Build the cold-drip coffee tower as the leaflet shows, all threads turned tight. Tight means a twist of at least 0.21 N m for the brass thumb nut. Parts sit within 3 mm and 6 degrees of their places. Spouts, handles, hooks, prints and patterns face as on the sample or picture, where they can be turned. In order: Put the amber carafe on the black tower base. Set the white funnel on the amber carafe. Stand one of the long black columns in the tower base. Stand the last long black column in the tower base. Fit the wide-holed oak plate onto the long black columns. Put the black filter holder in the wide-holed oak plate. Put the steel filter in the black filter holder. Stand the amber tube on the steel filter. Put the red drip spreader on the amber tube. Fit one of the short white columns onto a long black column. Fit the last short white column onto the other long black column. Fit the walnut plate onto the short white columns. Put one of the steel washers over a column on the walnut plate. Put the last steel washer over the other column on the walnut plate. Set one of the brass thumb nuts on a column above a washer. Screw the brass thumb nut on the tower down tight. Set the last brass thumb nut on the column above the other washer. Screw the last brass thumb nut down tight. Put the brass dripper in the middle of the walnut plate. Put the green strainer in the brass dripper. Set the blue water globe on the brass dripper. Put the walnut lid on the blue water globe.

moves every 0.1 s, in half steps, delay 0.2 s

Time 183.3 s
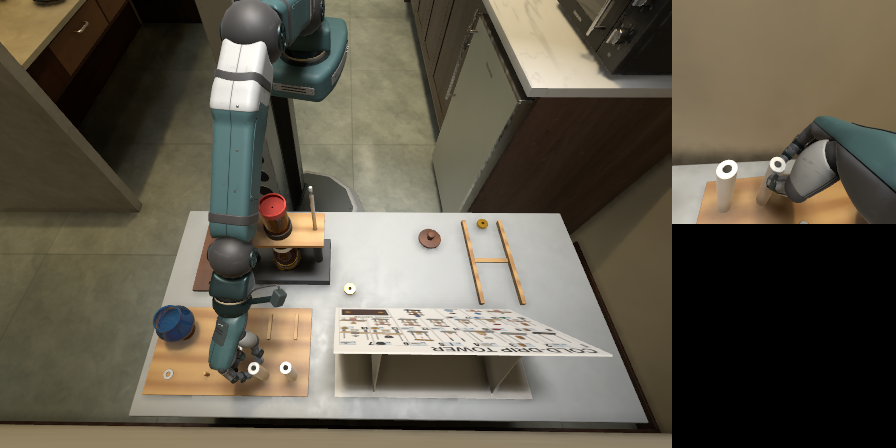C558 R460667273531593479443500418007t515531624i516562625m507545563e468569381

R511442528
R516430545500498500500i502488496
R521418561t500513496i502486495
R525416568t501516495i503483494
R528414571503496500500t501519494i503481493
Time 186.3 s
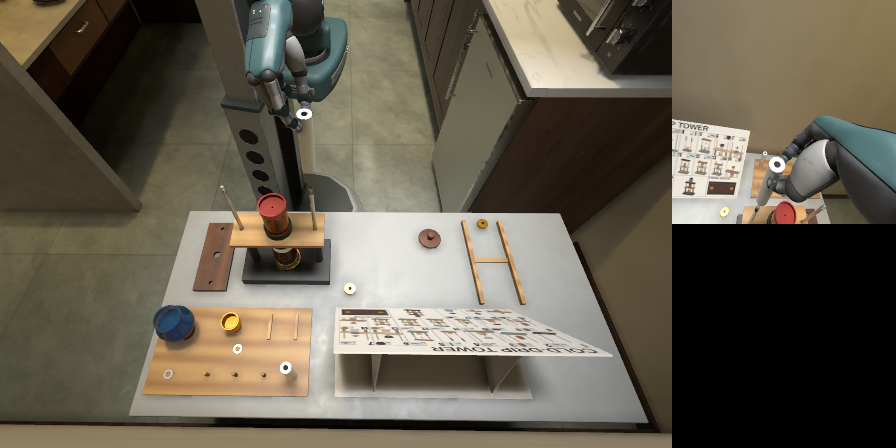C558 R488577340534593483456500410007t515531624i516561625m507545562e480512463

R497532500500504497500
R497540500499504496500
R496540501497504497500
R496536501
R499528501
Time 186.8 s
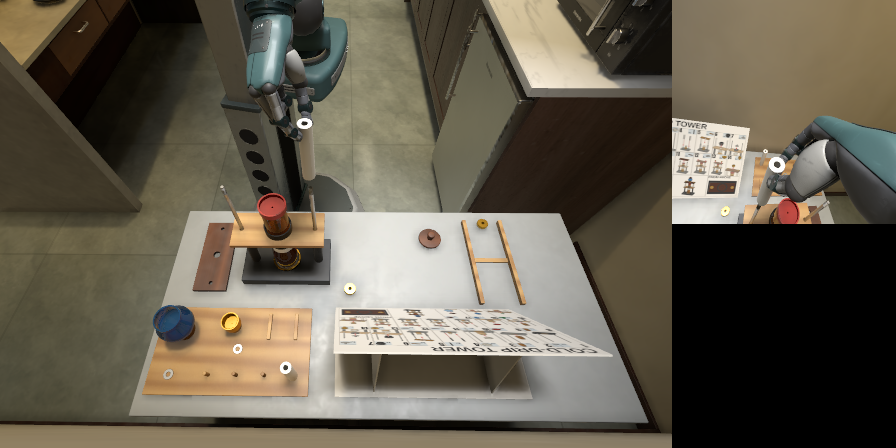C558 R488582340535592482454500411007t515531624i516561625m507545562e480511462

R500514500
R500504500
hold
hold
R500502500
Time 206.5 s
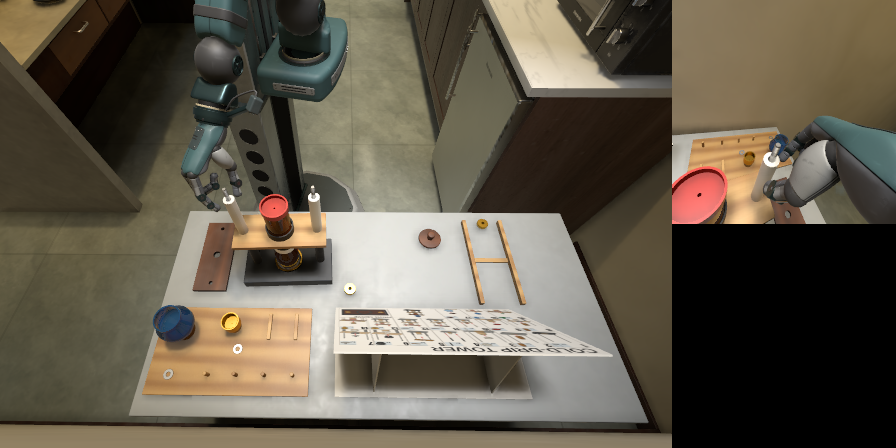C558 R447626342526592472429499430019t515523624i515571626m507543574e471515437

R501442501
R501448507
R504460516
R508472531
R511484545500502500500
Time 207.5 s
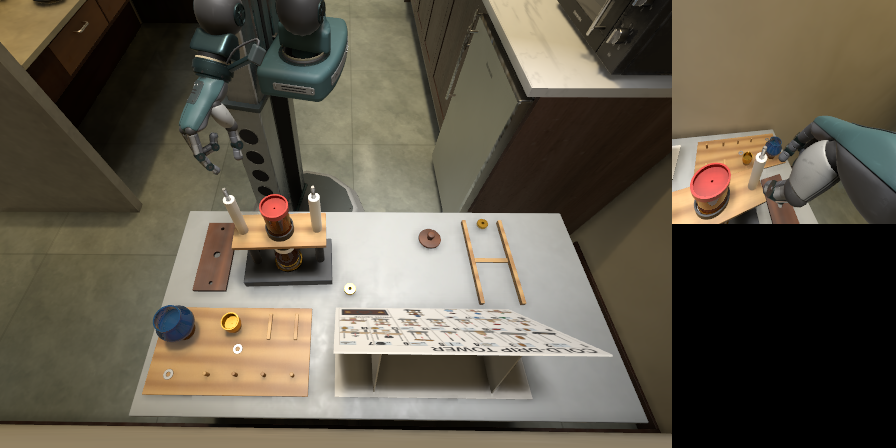C558 R451613354526592471428499430019t515523624i515571626m507543574e478512458

hold
hold
R500500500
B499500501
B490500503
B475500508
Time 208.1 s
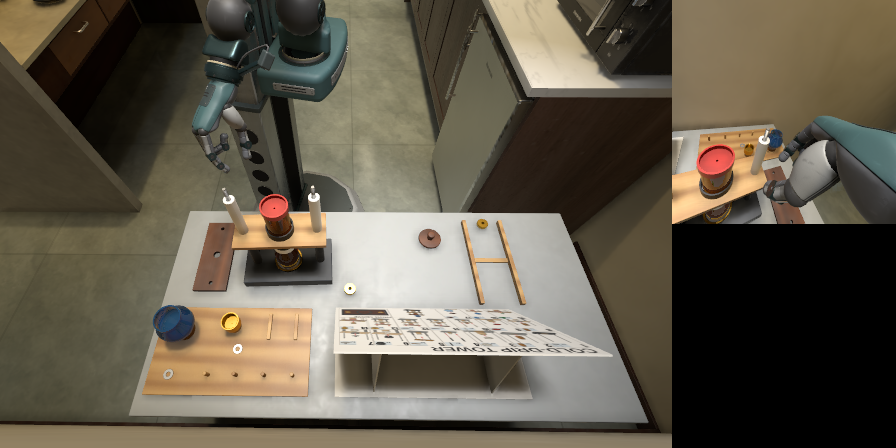C558 R452616357526592472428499430019t515523624i515571626m507543574e478512458

B460500513
B453499516
B456499516
B468500511
B484500503
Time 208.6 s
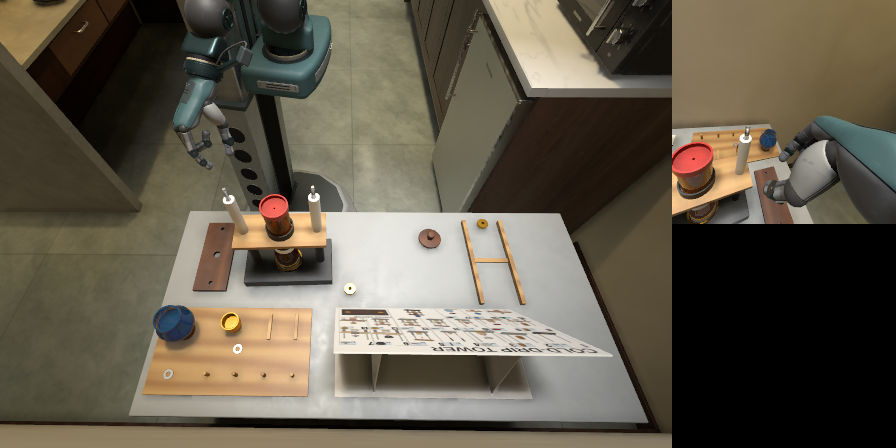C558 R441616360527592473430499428019t515523624i515571626m507543574e465512461

B487500494
B476500483
B462501472
B456501468
B461501473
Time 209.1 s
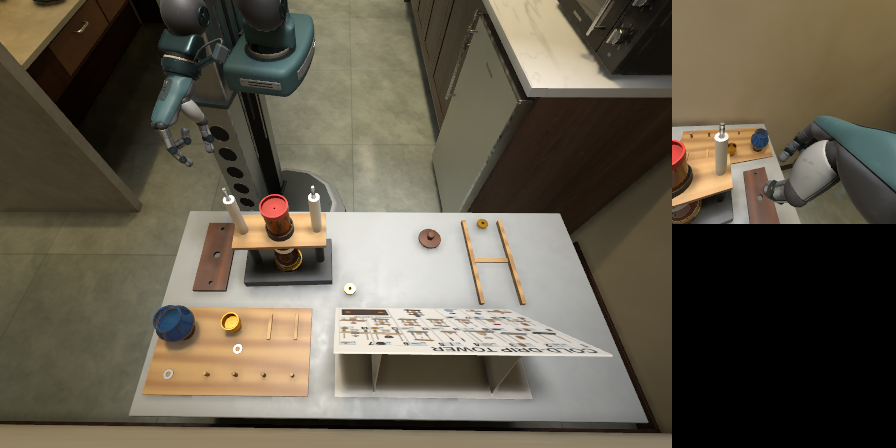C558 R430616362526593473431499428019t515523624i515571626m507543574e452512464

B476500484
hold
hold
hold
hold
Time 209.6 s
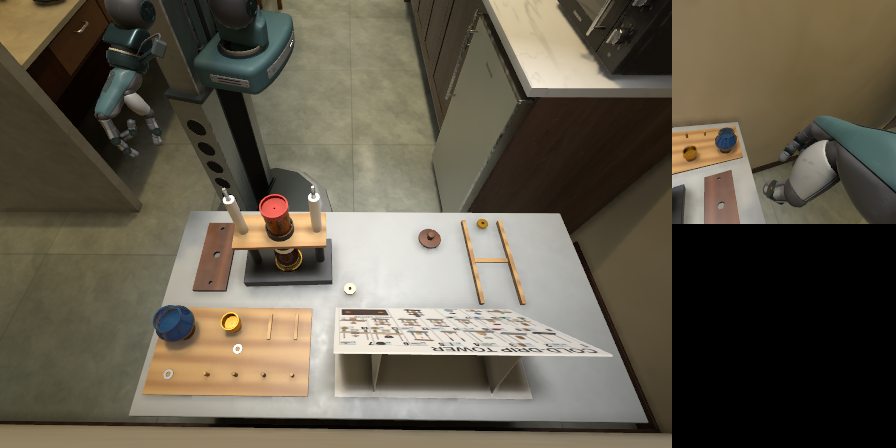C558 R406616367525592471425499434019t515523624i515571626m507543574e437512466

hold
hold
hold
hold
R503514497503496503500t500495500i500505500
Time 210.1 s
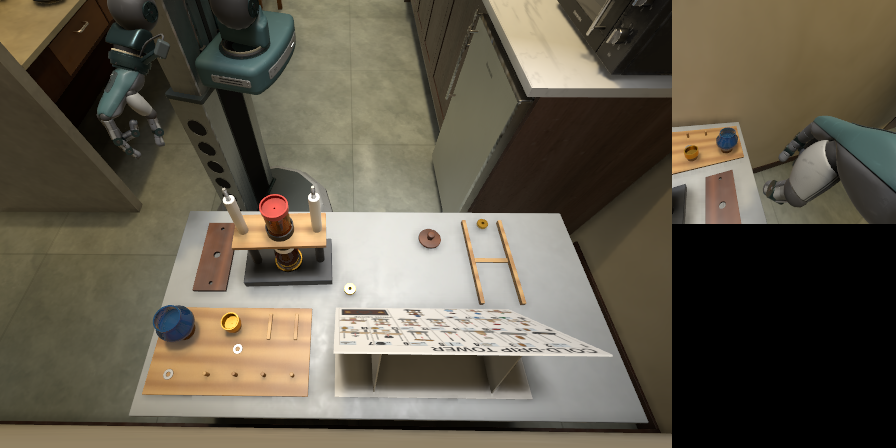C558 R406616367525592471425499433019t515523624i515571626m507543574e437512466

R507530496504490507500t500483500i500517500
R511550492506482511500t500471500i500528500
R516568490508476514500t500474500i500525499
R520580489510472516500t500483499i500515498
R520586489510472518500t500493499
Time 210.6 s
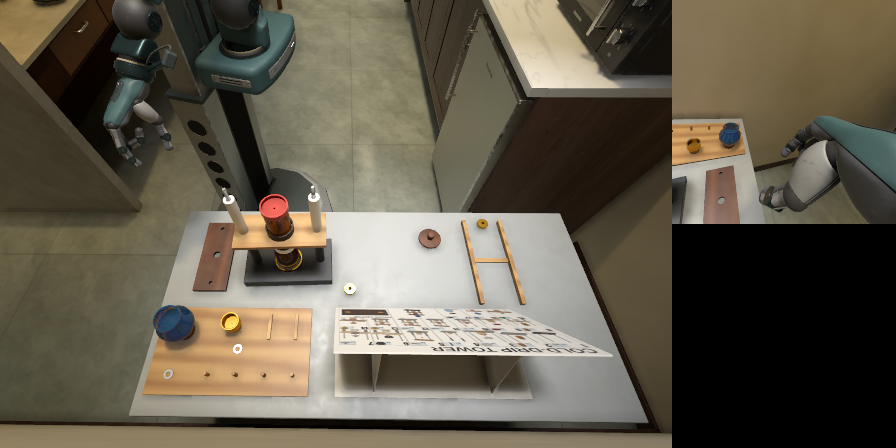C558 R407622366522594475430497428041t515509625i515587627m507543574e435512461

R521588488508470517500
R521588488508470517500
R521588488508470517500
R521588488508470517500
R521588488507472516500
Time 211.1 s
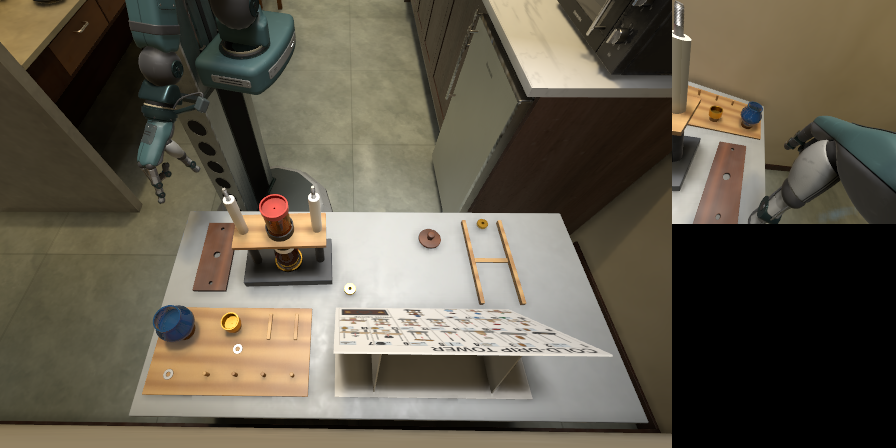C558 R412644364512598488452495413064t515491624i515597626m507543574e429518439

R523588489507470516500
R523586489508470517500
R523584489507470516500
R523580489507472516500
R518574490506472514500
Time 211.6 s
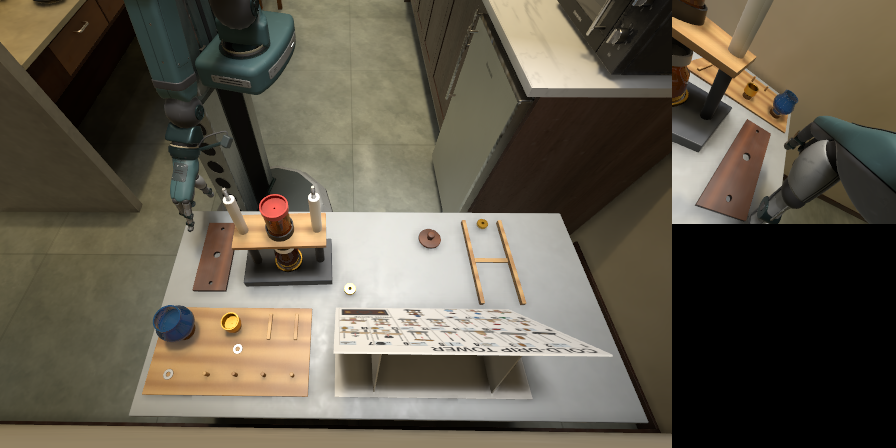C558 R417667361499600497478497403064t515491624i515597626m507543574e426531417

R516556493504478513500
R510538496503486509500
R506518497
R504506499500498500500
hold
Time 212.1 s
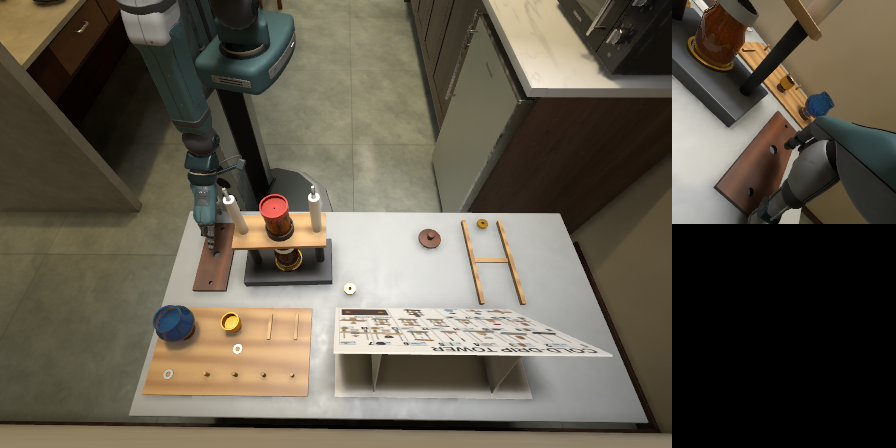C558 R420684359487599500499500400064t515491624i515597626m507543574e426544403

hold
hold
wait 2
R499516499
R500534497500502500500
R500542497
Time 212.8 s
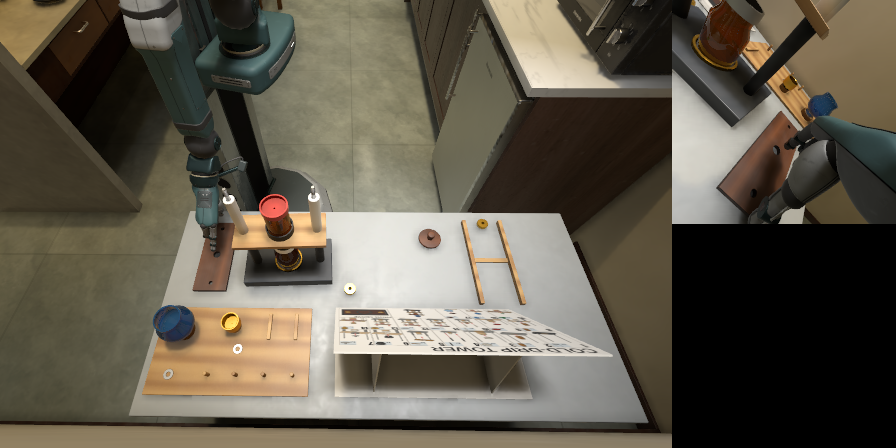C558 R421685359487599500500500400064t515491624i515597626m507543574e427545403

R500538500
R500524500500500500500
hold
Ri500505498
Ri500506498
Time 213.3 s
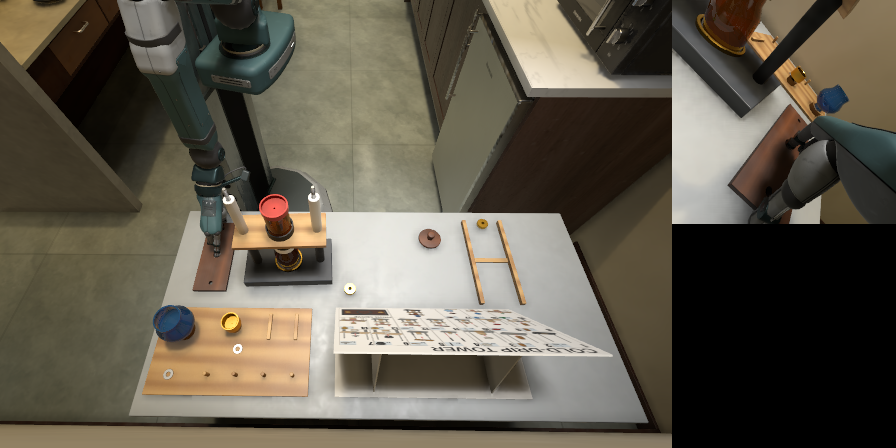C558 R421693359487599500499500400065t515491624i515598626m507543574e426553398

Rt500502500i500501499
Ri500499499
Rt500501500i500499499
Rt500507502
Rt500519504i500490502m500500497
Rt501529503i501480502
Rt501531503i501477502m500500497
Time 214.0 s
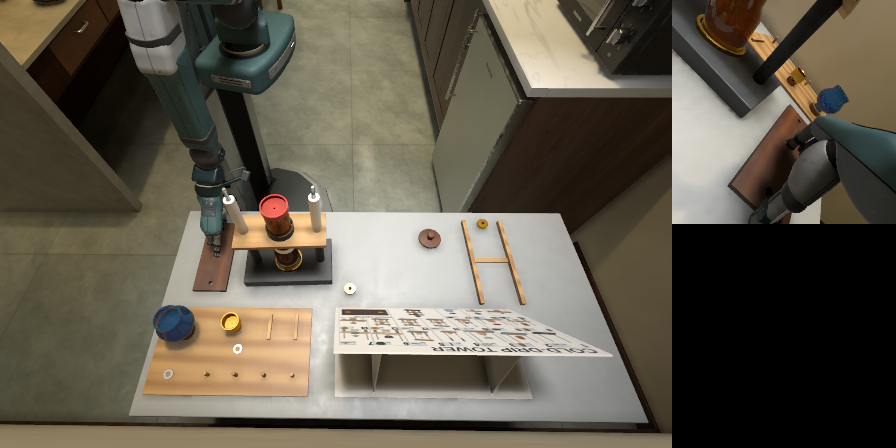C558 R421693359487599500499500400063t515492624i515596626m507543574e426553398

Rt501529502i501476502m500500497
Rt501526502m500500497
Ri501475502m500500497
Rm500500497
R500498500
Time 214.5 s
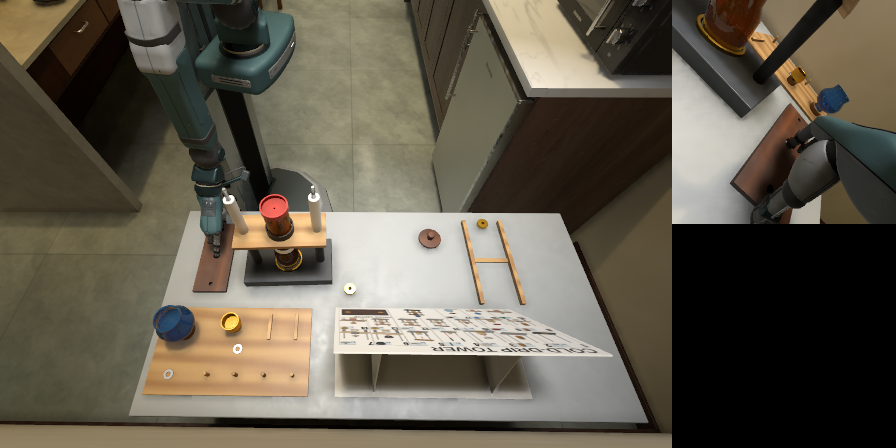C558 R421693359487599501499501400059t515496625i515597626m507543569e426553398

R500478500m500500497
R500452500
R501420499m500500497
R503398497
R503388494
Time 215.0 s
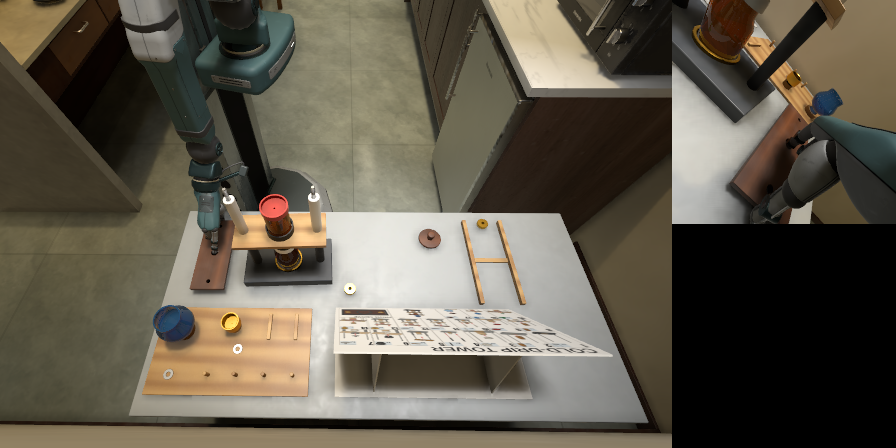C558 R421687359487599501499500400059t515496625i515597626m507543565e426549400

R503386494m500501499
R504386490500498500500
R507384485
R510388482500498500500
R513390476500496500500
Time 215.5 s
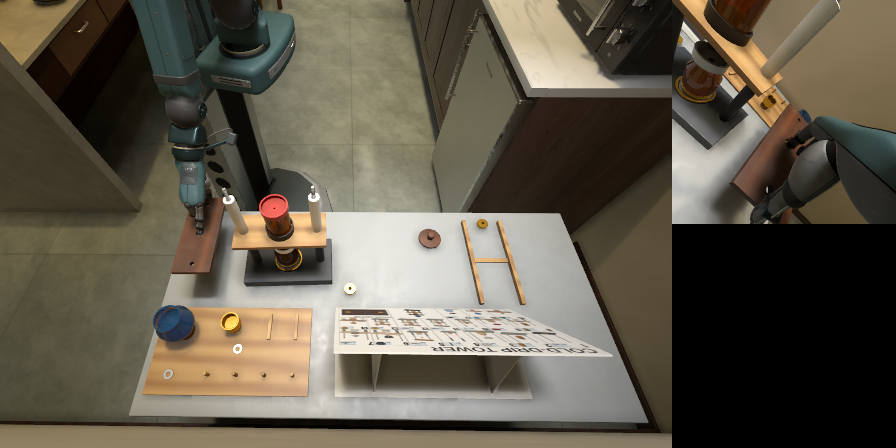C558 R422658357487599500500500400060t515496625i515596626m507544563e430527421

R517390469500494500500
R520392466500494500500
R523392463499494501500
R527394462497492500500
R540400461500490500500
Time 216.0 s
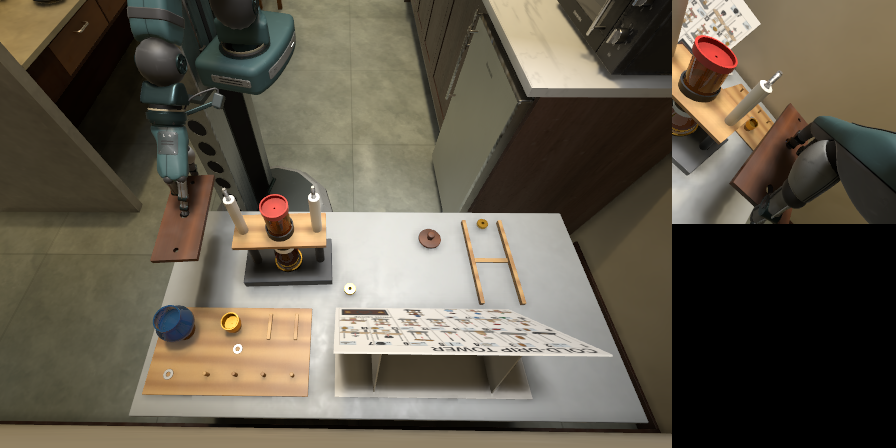C558 R426629350487599500504500400060t515496625i515596626m507544563e435516441

R553408462500488500500
R570422460500484500500
R584436460499482499500
R598454460499480499500
R605466462500478500500
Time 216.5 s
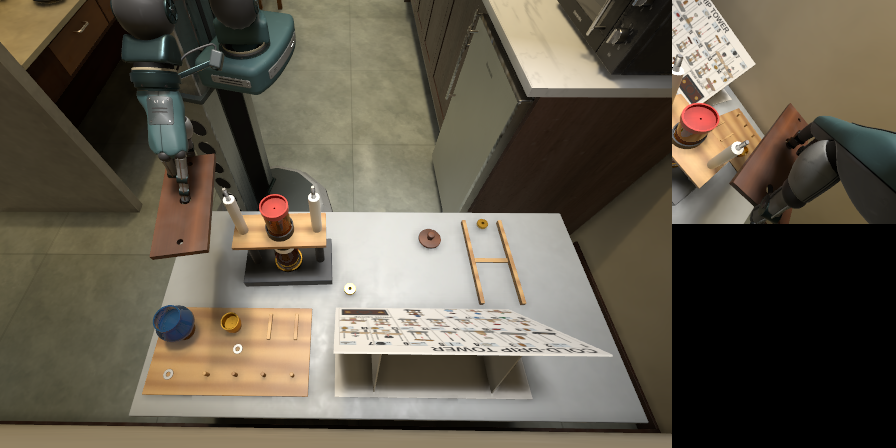C558 R441604339487599498517500401060t515496625i515596626m507544563e438514448

R609474463500478500500
R612482463500478500500
R612486463499480499500
R614490464499480499500
R614492464499482499500
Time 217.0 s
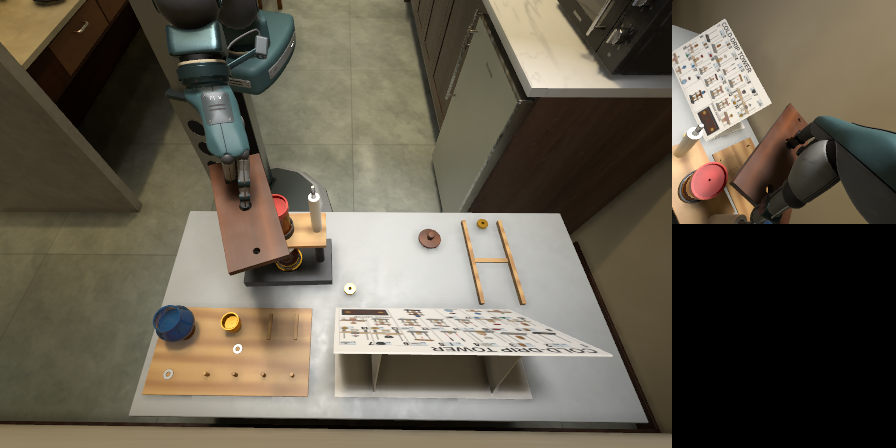C558 R468598329488599496536501407060t515496625i515596626m507544563e444517439

R614494464499482499500
R612496466499482499500
R608496467499484499500
R588496476499488499500
R562498484499492499500
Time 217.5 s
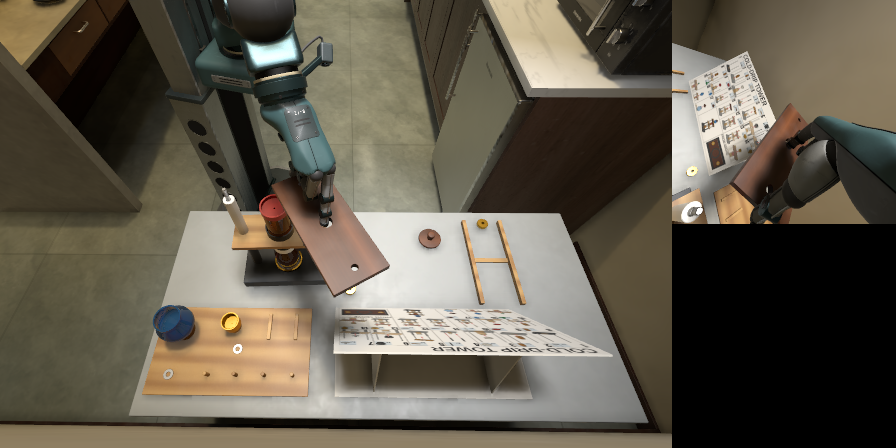C558 R493596321488599494549501413060t515496625i515596626m507544563e452523430

R534498492499496499500
hold
Rt502525502i500474502m500501500
hold
hold
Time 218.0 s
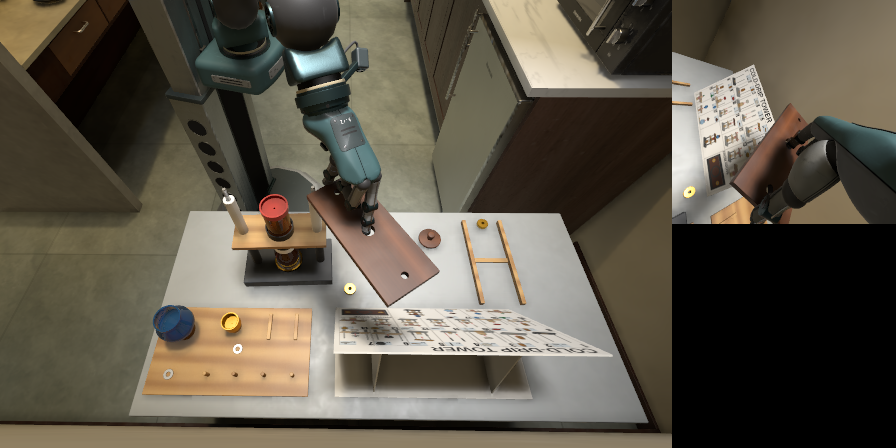C558 R504596317489599494553501415060t515496625i515596626m507544563e458528424

B498500503
B494500508
B490500513
B485500518
B481500523
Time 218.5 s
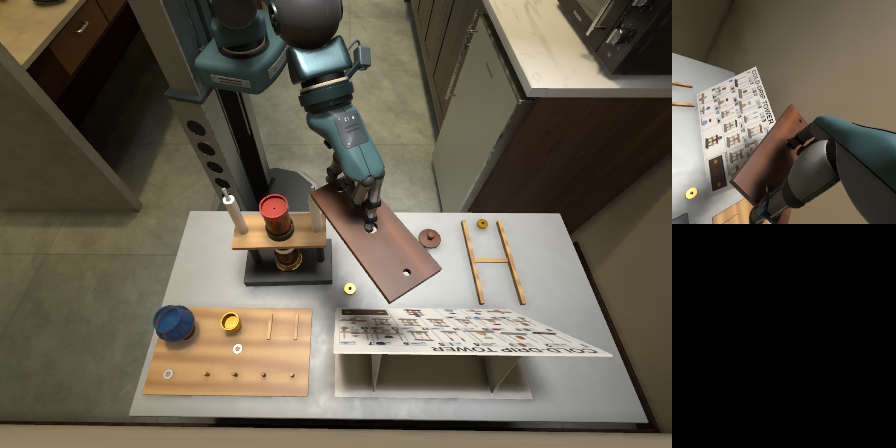C558 R506596319489599493555500416060t516496625i514596626m507545563e457528424

R501498501 B477500529
Rt499525502i502474502 B473499534
B469499539
B465499544
R499498501 B462499549
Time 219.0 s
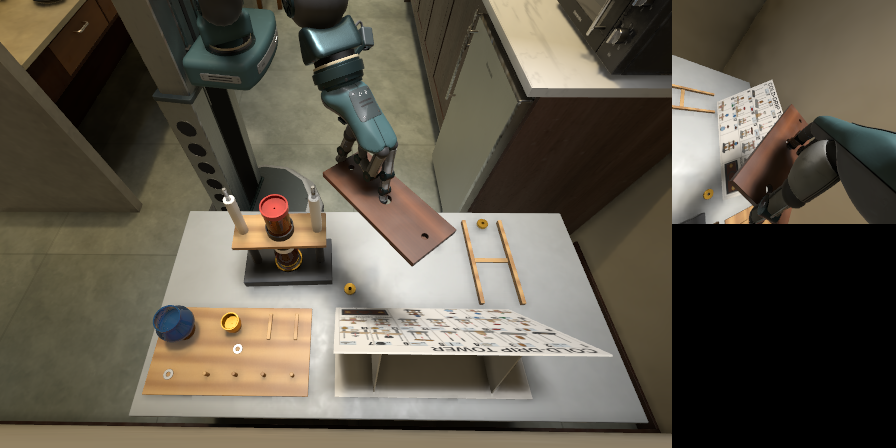C558 R512596334490599492565500424060t516496625i515596626m507545563e450528432

B458498556
B455498561
B452497565
R500500500 B449497569
B446496572
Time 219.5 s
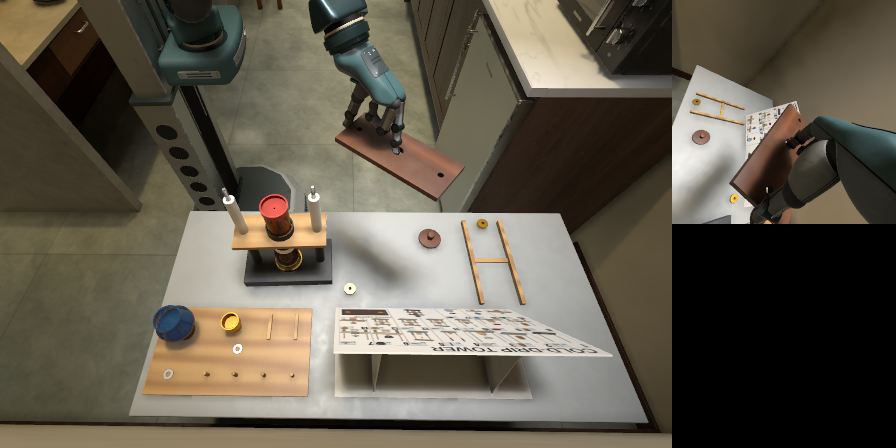C558 R516596355492599491577500437060t515496625i515596627m507545563e439527440

B444496574
R500498500500498500500 B442496578
B440495580
B438495584
B436495585
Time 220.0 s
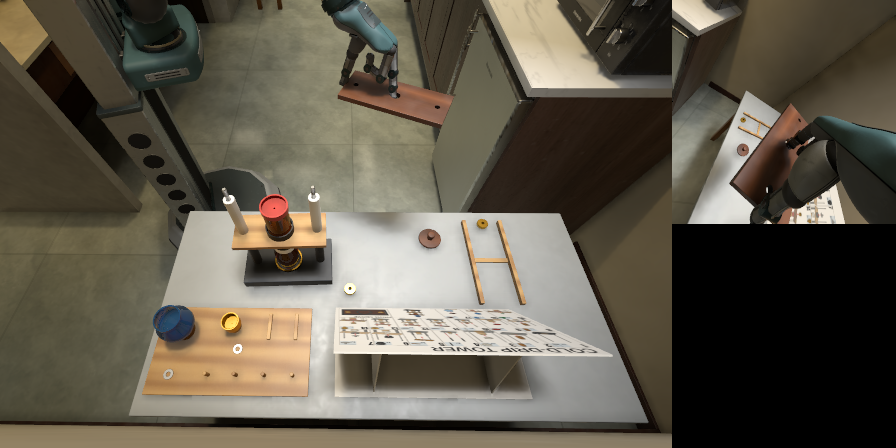C558 R516596388494599489592501460060t515496625i515596627m507545563e420528449

B435495585
R500500500 B434494588
B434494589
B434494588
B433494588
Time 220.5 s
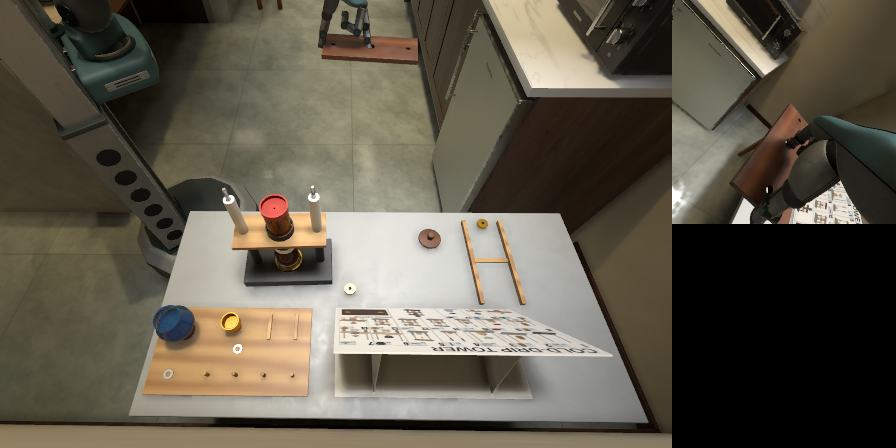C558 R504596426498599487600501491060t515496625i515596627m507545563e394528453

B434494588
B434494588
B435494586
B436494583
B437494581
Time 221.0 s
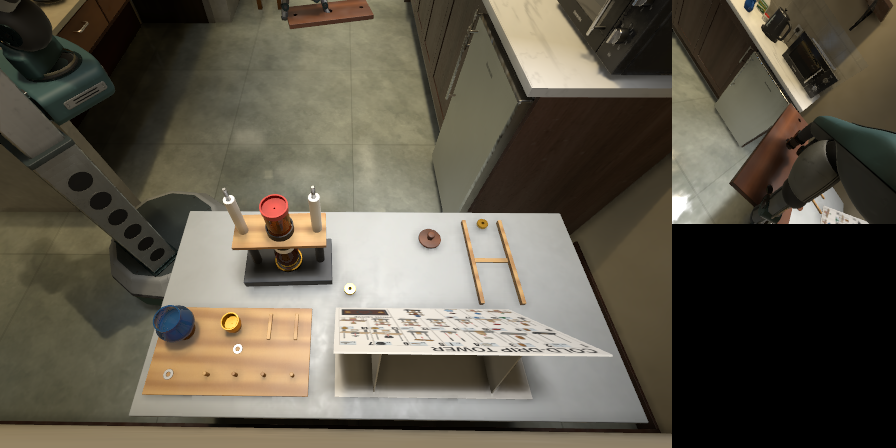C558 R481596458503599487597501524060t515496625i515596627m507545563e368528449

B439495578
B441495576
B443495573
B445496569
B448496564
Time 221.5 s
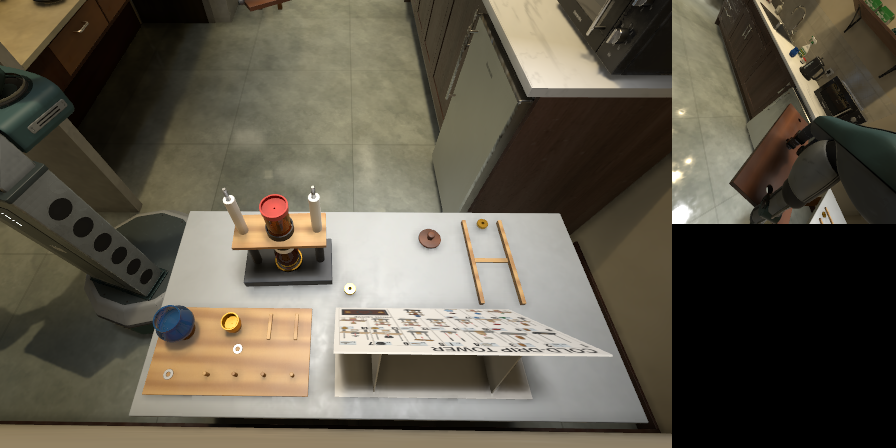C558 R450596480506599489585501552060t515496625i515596627m507545563e345528437

R501498499 B451497561
B454497558
B457498552
B460498549
B464498544
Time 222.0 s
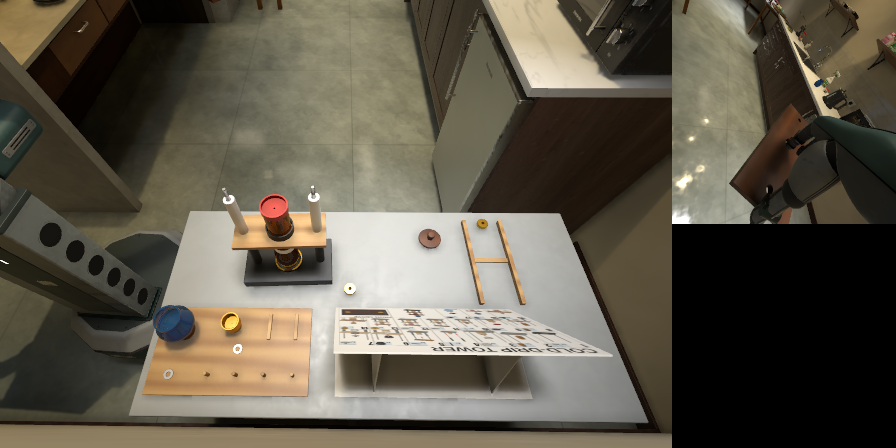C558 R422596490509599491570501571060t515496625i515596627m507545563e331528422

R500500500 B468499539
B472499533
R503500500 B475499528
B479499524
R500500500 B484500518
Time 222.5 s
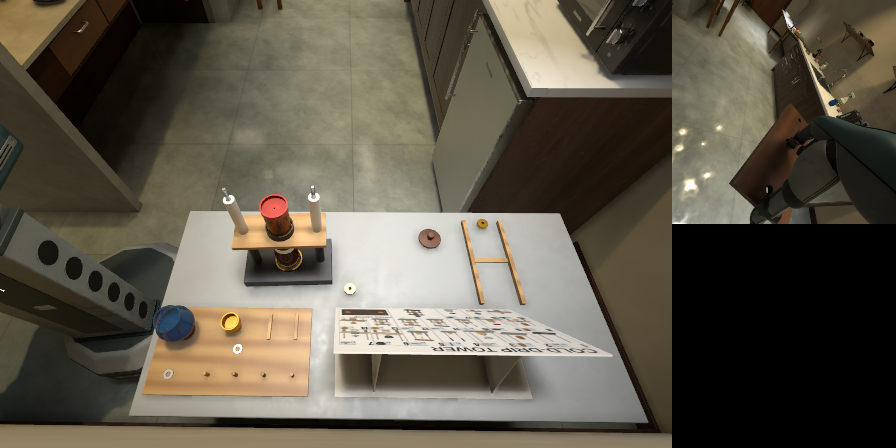C558 R403596493510599492558501582060t515496625i515596627m507545563e323528410

R503500500500502500500 B488500514
R501500501 B492500510
hold
B500500499
B501500491
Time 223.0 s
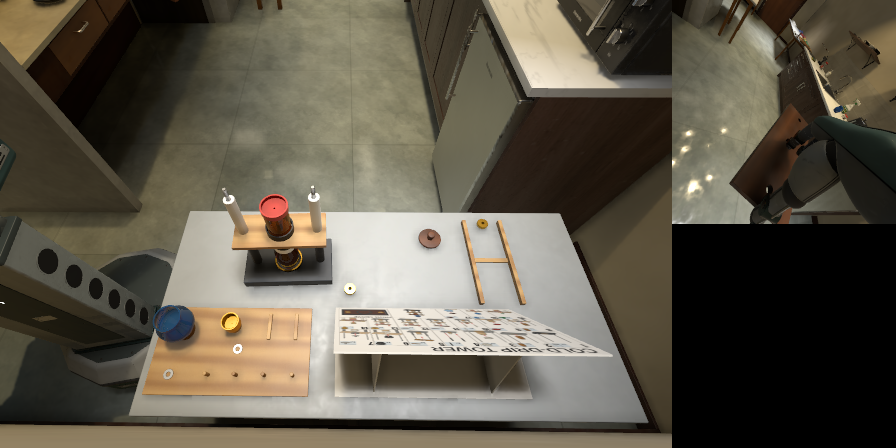C558 R397596491510599493554501584060t515496625i515596627m507545563e321528404

Rt500524502i502473502 B500500481
B500500470
R501500499 B500500459
R501500499 B500500450
B500500442
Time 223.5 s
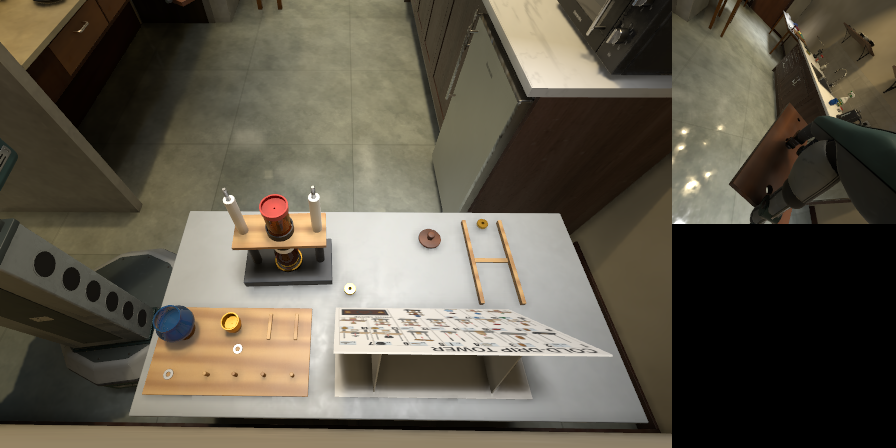C558 R406596484510599492559501581060t515495625i516596627m507545563e323528403

B500500435
R500498500 B500500428
B499500424
R501500499 B499500420
Rt502525502i500474501 B499500417
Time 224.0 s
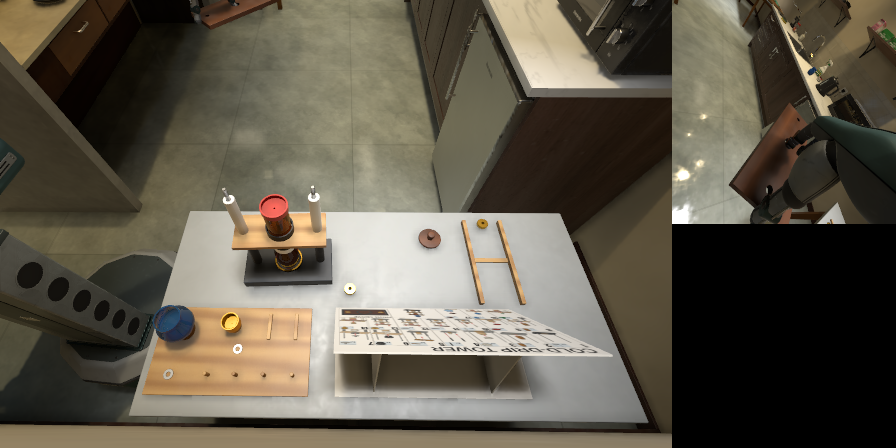C558 R433596454508599490576501565060t515495625i516596627m507545563e333528394

B500500415
B500500415
B500500416
B499500419
B499500423
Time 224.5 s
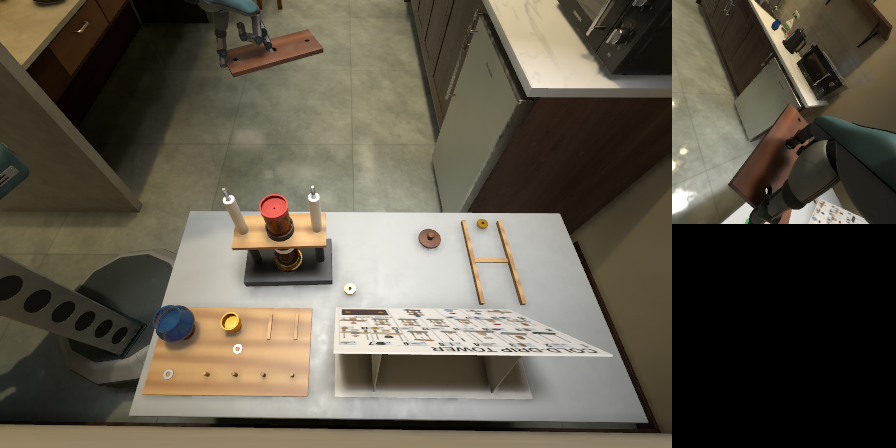C558 R457596407504599488592501539061t515494625i516594627m507545563e344528380

B499499428
B500499434
R499498501 B500499440
B500499448
B499499457
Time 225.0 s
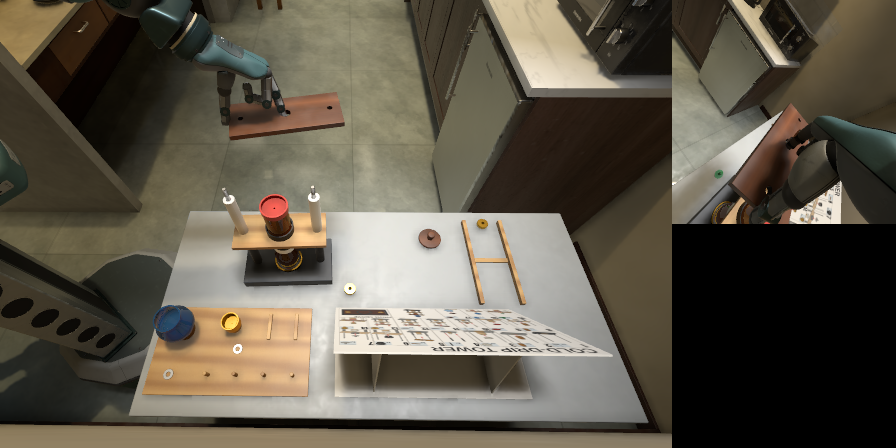C558 R465596361501599487599501514061t515494625i516594627m507545563e349528364

B499499467
R500498503 B499499476
B500499485
R500500503
hold
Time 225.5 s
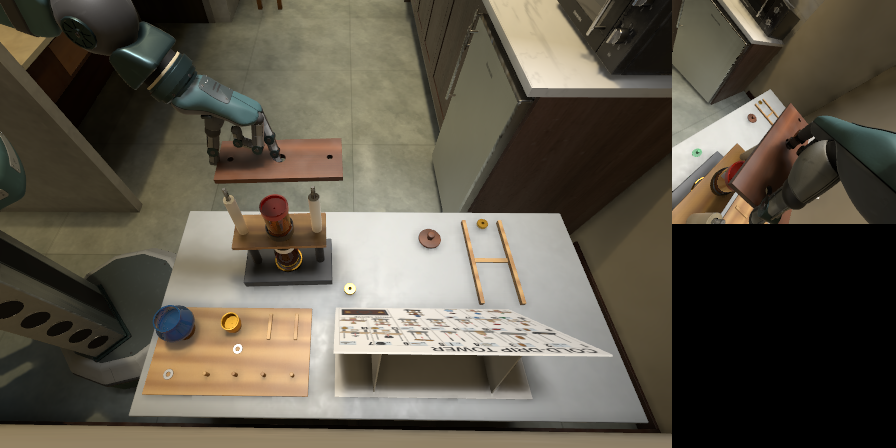C558 R465596339499599488600501501061t515494625i516594627m507545563e350528355

hold
R500498500
hold
hold
R492512489500502500500 B500500500
R482526476500504500500
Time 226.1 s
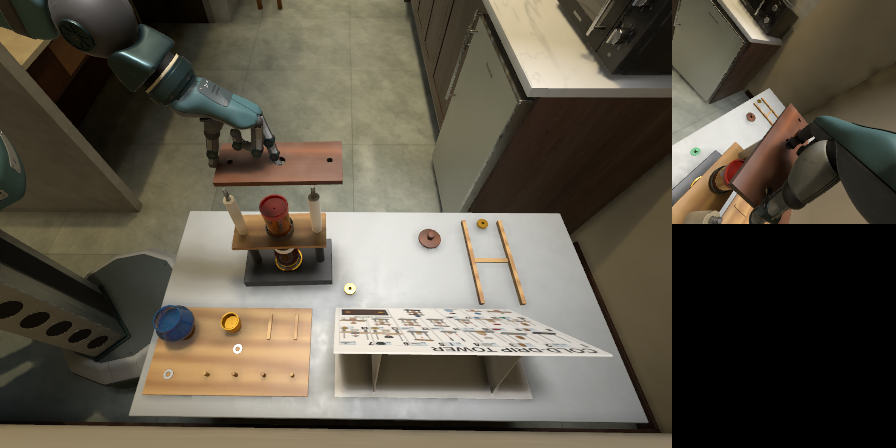C558 R465596338499599488600501501061t515494625i516594627m507545563e350528355

R471544464500506500500
R467552457499506501500
R469546460499506501500
R479532470
R487516484499502499500
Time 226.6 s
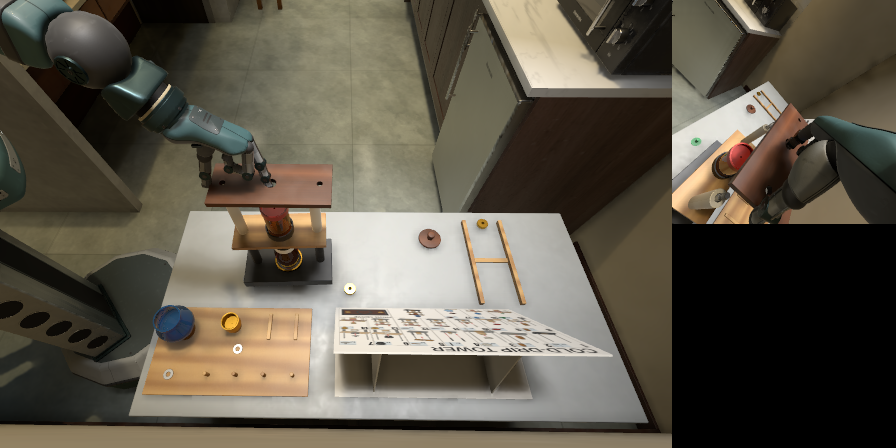C558 R460604332498599487600501497061t515494625i516594627m507545563e348527353

R494506494
hold
hold
hold
hold
hold
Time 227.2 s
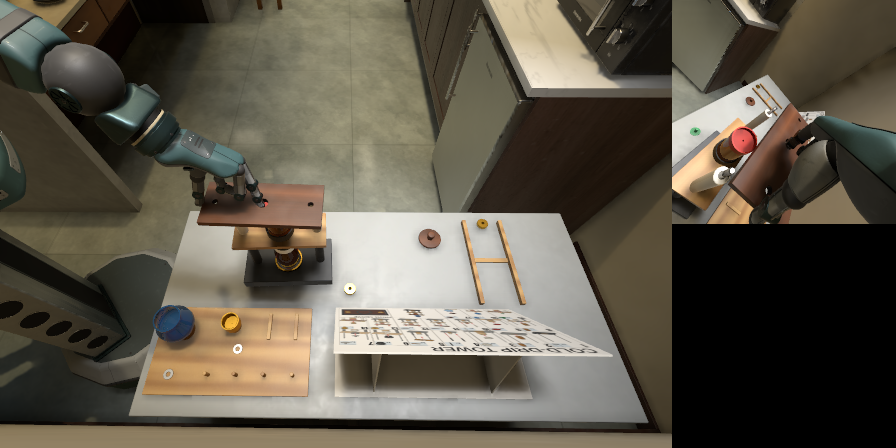C558 R457609328498599486600501495061t515494625i516594627m507545563e348526352

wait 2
R500500517500498500500
R500500537500494500500
R499500548500492500500
R498500549500492500500t502527502i500476501
R500506540500494500500
R500512525500496500500
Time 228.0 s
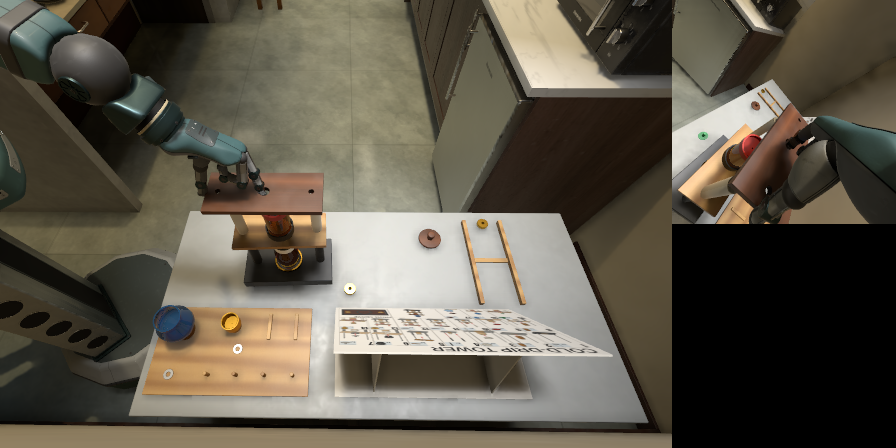C558 R457609335498599486600501499061t515494625i516594627m507545563e347526353

R501512513
hold
hold
hold
R500500500500500503500
R500500500501500507500
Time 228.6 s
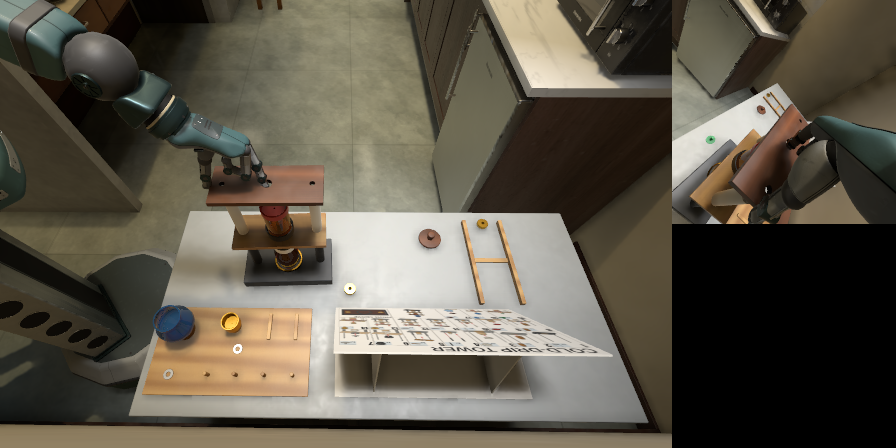C558 R457611339499599487600502502060t517494625i515595627m507545563e347526355

R500502500501498510500t500526502
R500504500
R500508500500500503500
R500498500500500500500
Rt499526502i503475502
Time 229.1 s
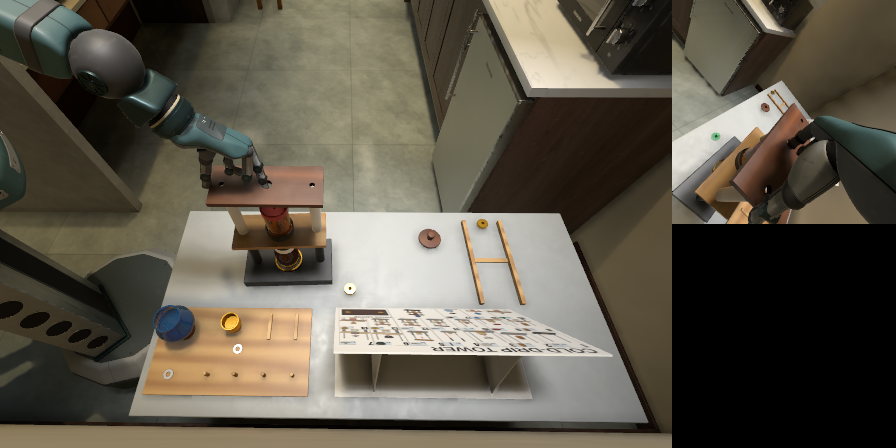C558 R457611339494599487600506503060t517495625i514595626m507545563e349527355

hold
hold
hold
hold
R500492500501500501500
R500484500
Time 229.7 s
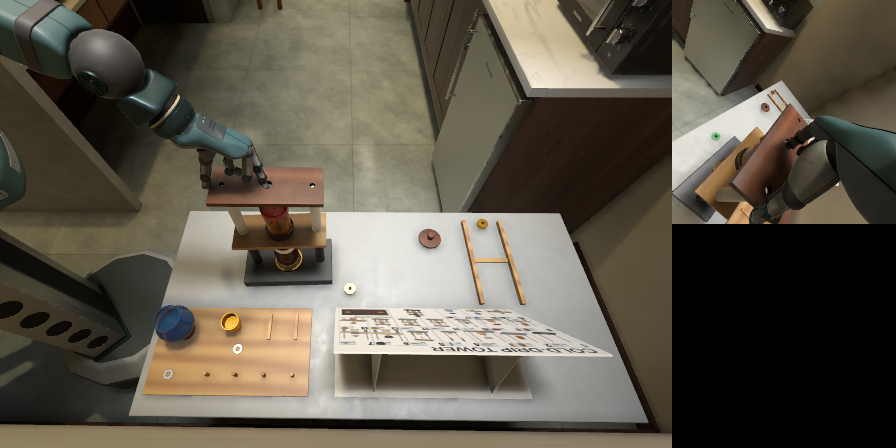C558 R457611339494599487600507503061t516495625i516595627m507545563e349527355

R500480500
R500480500
R500488500
hold
hold
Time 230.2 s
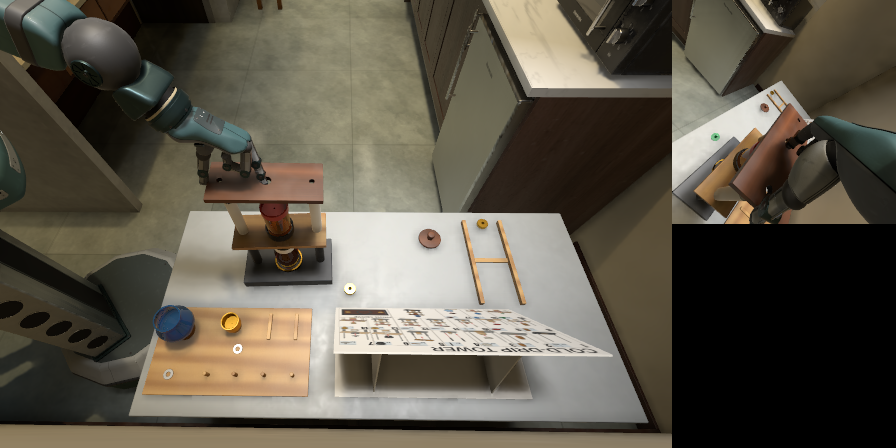C558 R457607339493599487600507502061t515495625i516595627m507545563e348526355

R499504501500500494500
R497508500499502490500
R497514500500502492500
R497516500500502494500
hold
